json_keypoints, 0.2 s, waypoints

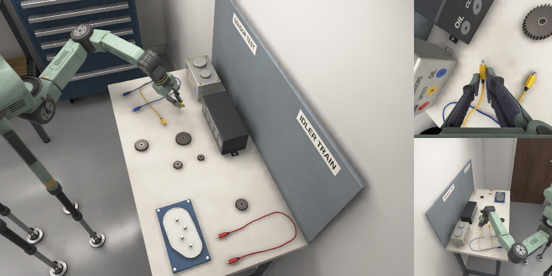R 695 -287 61, 31 -24 -92, -95 -14 -28, 13. Base. Camera 101 -1002 1073, 44 39 -81, 70 -71 4
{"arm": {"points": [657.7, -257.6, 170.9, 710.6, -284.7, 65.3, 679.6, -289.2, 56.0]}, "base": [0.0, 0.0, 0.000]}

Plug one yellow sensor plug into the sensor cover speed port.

{"arm": {"points": [651.6, -244.9, 171.6, 709.3, -273.9, 70.0, 691.3, -279.6, 63.4]}}
